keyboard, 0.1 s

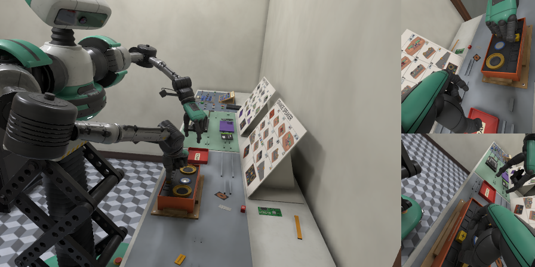R -75 469 778, 0 100 0, 6 0 100, 10, tips 17 29 107, 17 65 108, 6 43 73, -10 41 62, -21 39 56. L -10 417 1003, 0 100 0, -64 0 77, 41, tips 15 -9 125, 15 -85 126, 6 -43 74, -10 -40 66, -21 -39 60. Base. Camera 1347, 2 37 93, 100 -5 0

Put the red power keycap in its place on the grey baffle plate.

R> r9 x1 L> x1
